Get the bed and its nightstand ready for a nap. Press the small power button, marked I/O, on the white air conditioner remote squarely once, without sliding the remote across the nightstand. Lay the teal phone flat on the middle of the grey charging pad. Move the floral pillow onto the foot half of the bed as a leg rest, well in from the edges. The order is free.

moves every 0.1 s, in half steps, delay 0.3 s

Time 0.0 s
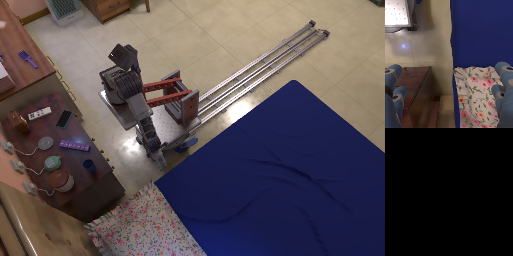C562 R445901415500600500562499421126t518426647i518574647m482574647r482426647e426750445

hold
R486500496t500504500i500496500m500496500r500504500
R464498487500498500500t500507500i500493500m500493500r500507500
R439496476500494500500t500510500i500490500m500490500r500510500
R417494470500492500500t500510500i500490500m500490500r500510500
R401494465500492500500t500509500i500490500m500490500r500510500
R397494465500490500500t500507500i500491500m500491500r500509500
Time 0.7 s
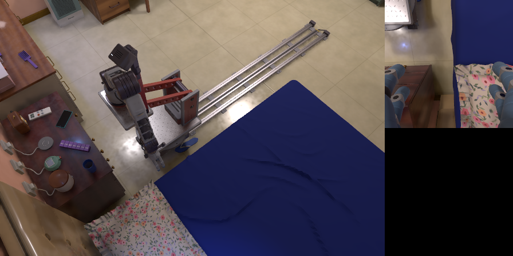C562 R438901413500600500563499423117t518433647i518566647m482566647r482434647e421750443

R395494469500490500500t500505500i500496500m500496500r500504500
R393494473500492502500t500504500i500497500m500497500r500503500
R393494477500494502500t500503501i500487501m500487501r500513501
R392496483500494500500t500496500i500499500m500499500r500501500
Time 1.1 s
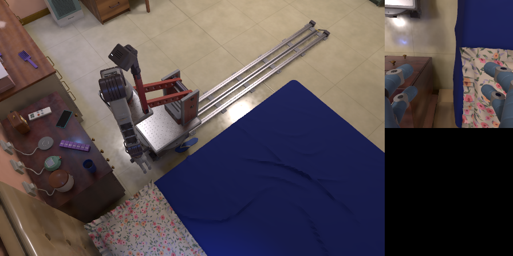C562 R419900406501600500568499426098t518443647i518556647m482556647r482444647e410749439

R390496489500492500500t500499499i500501499m500501499r500499499
R390494495500492502500t500501499i500505499m500505499r500495499
R390494501500492502500
R392494507500492502500
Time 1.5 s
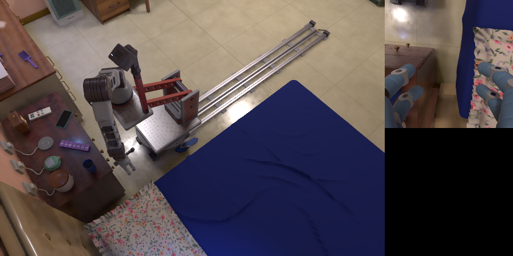C562 R396899402501600500571499430091t518444647i518550648m482550648r482450648e394748436

R392496511500492500500
R391496517500492500500
R391496523500492502500
R395496527500492502500
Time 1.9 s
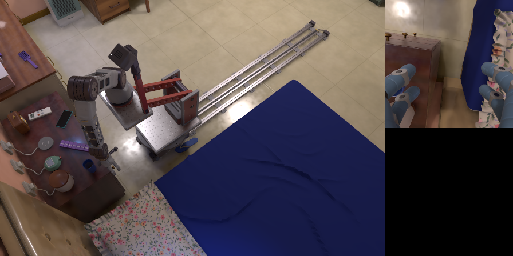C562 R370897403501600500576499435092t518446647i518554647m482554647r482446647e374746437

R395496531500492502500
R397496537500492502500
R399496543500490500500
R401498545500490500500
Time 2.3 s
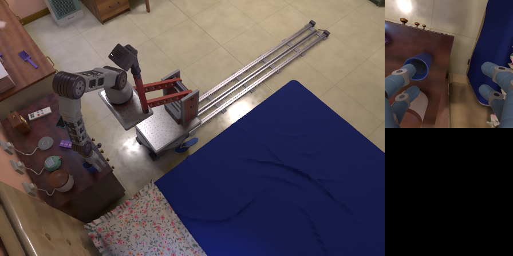C562 R350897408501600500579499439092t518446647i518554647m482554647r482446647e363746440

R403498549500492502500
R404498555502492502500
R406498559502492502500
R410498564500492500500
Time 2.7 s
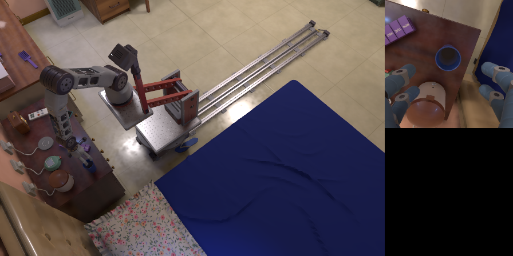C562 R328896417501600499583499445092t518446647i518554647m482554647r482446647e348745447

R414498568500492500500
R418498572500492502500
R422500576500492502500
R424500580500492500500
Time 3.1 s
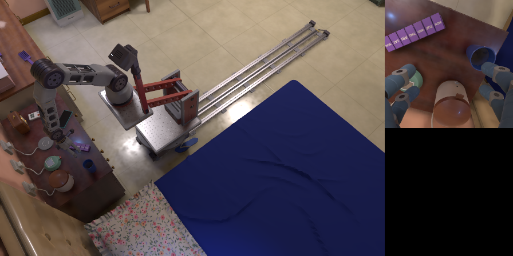C562 R309896430501600499587499450092t518446647i518554647m482554647r482446647e335746456

R428500582502492500500
R432498586502492502500
R436500588500492502500
R439500592500492500500
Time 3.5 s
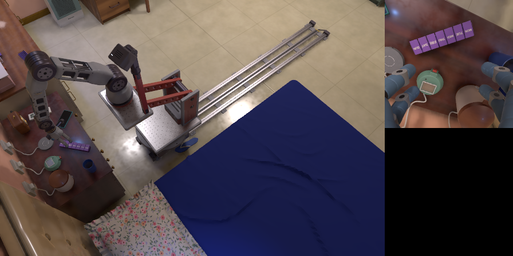C562 R292896446501600499589499455092t518446647i518554647m482554647r482446647e325746467

R445500595502492500500
R451500599502494500500
R455500601500494500500
R461500603500494502500
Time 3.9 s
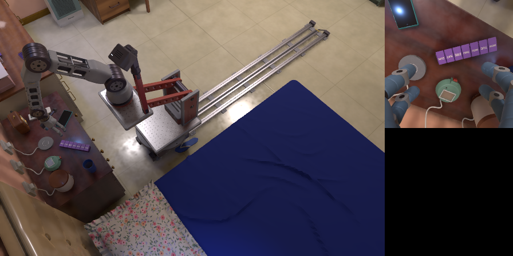C562 R278895466500600499592499461092t518446647i518554647m482554647r482446647e316747480

R465500603502492502500
R469502605502492500500
R471502603500492500500
R473500601500492500500
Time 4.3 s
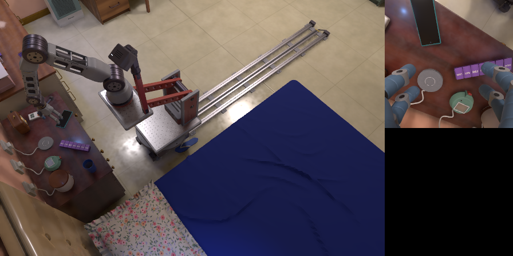C562 R270895487500600499594500465092t518446647i518554647m482554647r482446647e311747494

R480500585502494500500
R484500564502496500500
R491500538
hold
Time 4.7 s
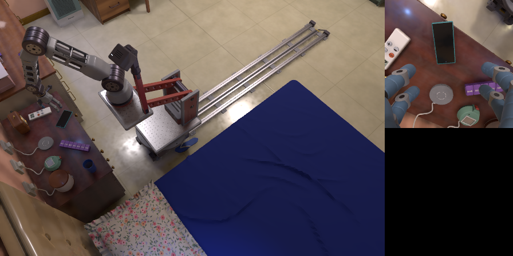C562 R264896509500600499596499471092t518446647i518554647m482554647r482446647e308749508

R500500502
hold
hold
R498504498
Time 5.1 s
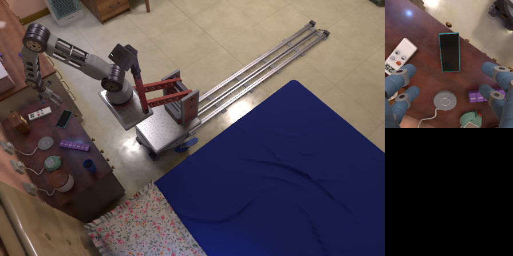C562 R262896516500600500596500472092t518446647i518554647m482554647r482446647e307749514

R498516498e496514498
R498530498e492526496
R498542498500498500500e488536496
R498548500e486540496
R498554500e484544496
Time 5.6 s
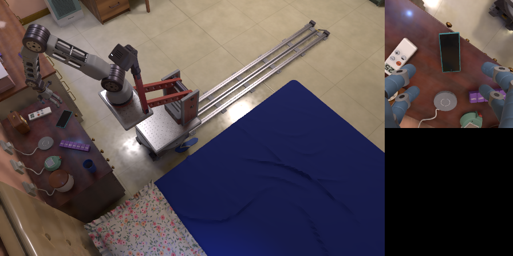C562 R262897516500600500596500472092t518446647i518554647m482554647r482446647e306751513

R500546500e488540498
R502538500e494534498
R502536500e496534498
R500542500e494538498
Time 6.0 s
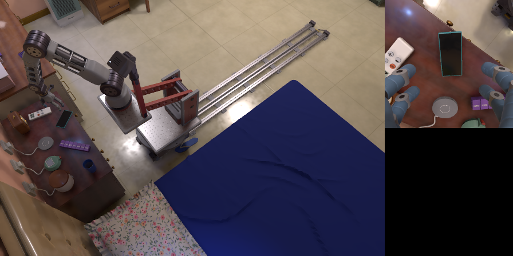C562 R261907515500600500596500473092t518446647i518554647m482554647r482446647e303759512

R500544502e492540498
R502544502e494540498
R502542502e496540498
R502542500e496538498
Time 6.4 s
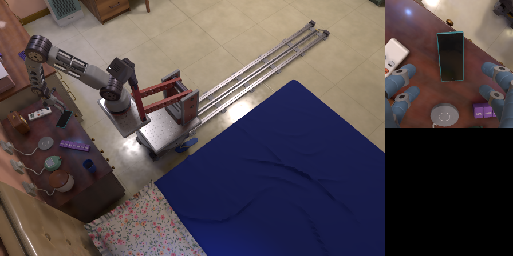C562 R261916515500600500596500473092t518446647i518554647m482554647r482446647e302767512

R502534500e502532498
R502520500e504520498
hold
R500500502
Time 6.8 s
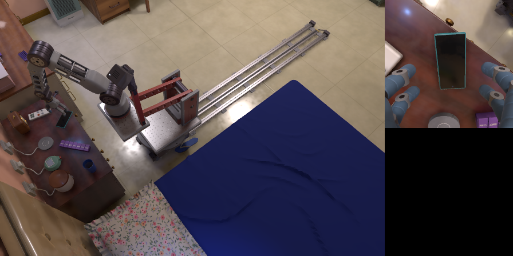C562 R262925516500600500596500473092t518446647i518554647m482554647r482446647e300776511

hold
hold
hold
R502520496
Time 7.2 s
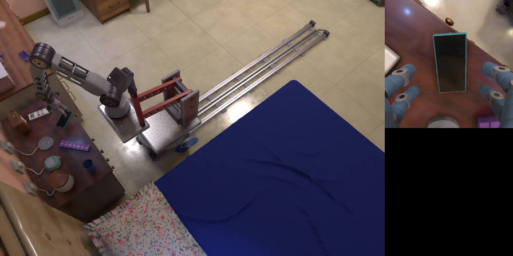C562 R262928516500600500596500473092t518446647i518554647m482554647r482446647e301778511

R502544492
R504566488500498500500
R504572488
R502564492
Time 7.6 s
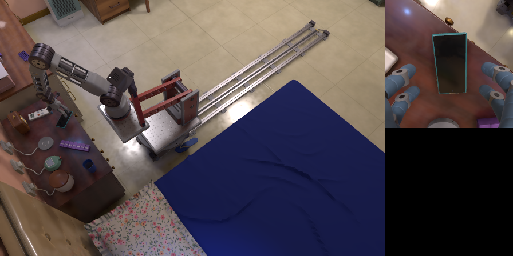C562 R262932515500600500596500473092t518446647i518554647m482554647r482446647e298781511

R500548498
R500534500
R500526500
R500514500
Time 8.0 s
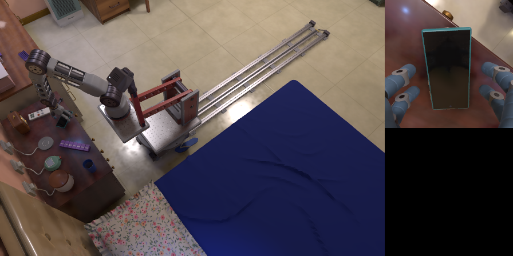C562 R263944513500600500597500474092t518446647i518554647m482554647r482446647e291789511

hold
R502510500500500500500
hold
hold
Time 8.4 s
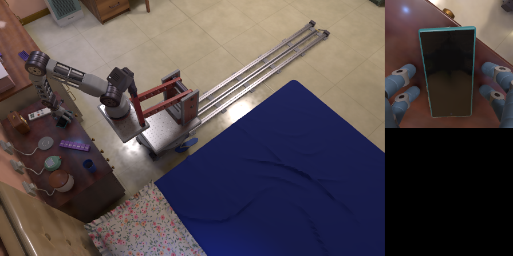C562 R263947513500600500597500474092t518446647i518554646m482554646r482447646e288793511

R500506500r500499501
R500502500t500504500i500497500m500497500r500502500
Rt500507500i500494500m500494500r500506500
Rt500505500r500505500
Ri500494500m500494500r500506500
Ri500494500m500494500r500506500
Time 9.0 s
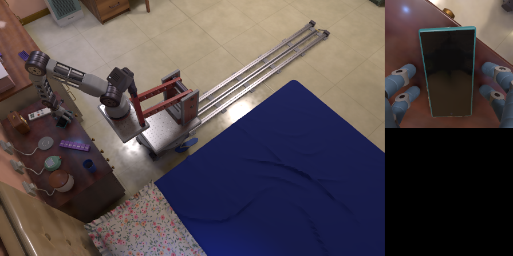C562 R263947513499600500597501474092t518447647i518554646m482554646r482447646e288793511

Rt500501500i500494500m500494500
Rt500502500i500494501m500494501r500506501
Rt500503500i500494501m500494501r500506501
Rt500503500i500494500
Rt500503500i500495500m500495500r500505500
Rt500503500i500495500m500495500r500505500
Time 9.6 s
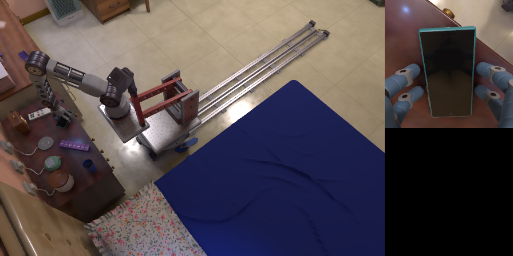C562 R263947513500600500597500474077t518453647i518546646m482546646r482453646e288793511

Rt500504500i500495500r500505500
Rt500499500i500499500m500495500r500505500
Rt500499500m500495500r500505500
Rt500501500m500499500r500501500
Rt500510499i500487499m500488499r500512499
Rt500518498i500475496m500476496r500525496
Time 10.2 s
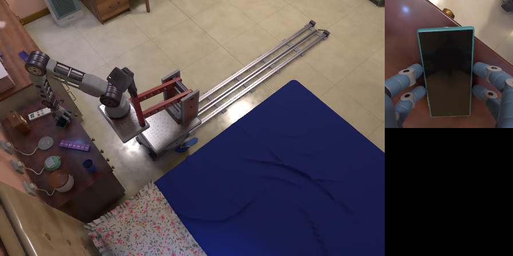C562 R263947513500600500597500474071t518455647i518542646m482543647r482457646e288793511

Rt500523496i500466492m500467492r500534493
R500500500r500532493
R500486498m500468493
R498468494
R492448484i500468492
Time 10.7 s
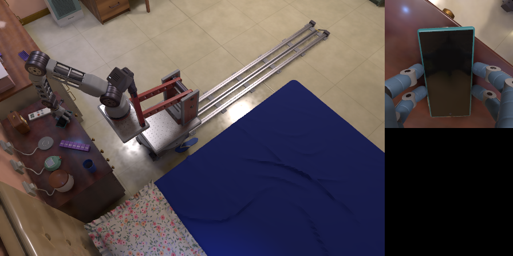C562 R263947513500600500597500474066t518458646i518540646m482541646r482459646e288793511

R485438468
R474452439
R462476413
R457492401
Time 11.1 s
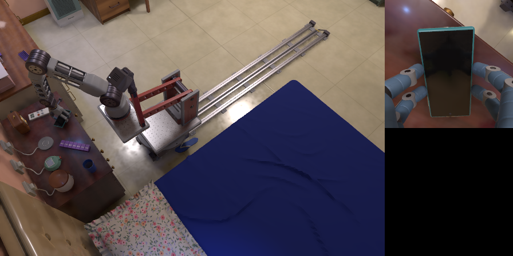C562 R262939511500600500597500474066t518458646i518540646m482541646r482459646e292788509

R455496399
R455500399
R457500401
R459504405
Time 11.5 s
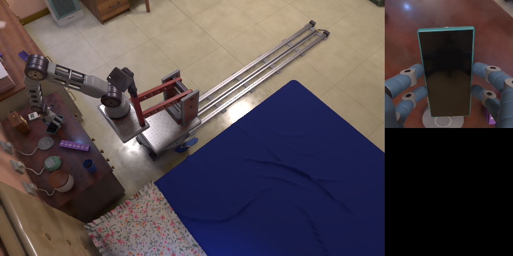C562 R254934493500600500597500474066t518458646i518540646m482541646r482459646e294785498

R460510411
R468514429
R479516451
R489510476
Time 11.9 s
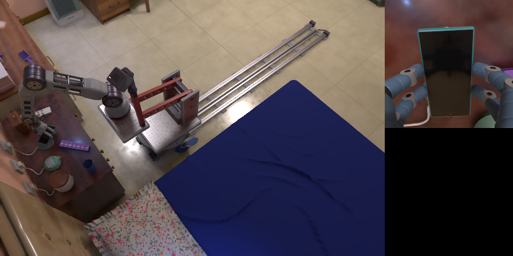C562 R245935472500600500597500474066t518458646i518540646m482541646r482459646e292790485

hold
hold
hold
R500512502
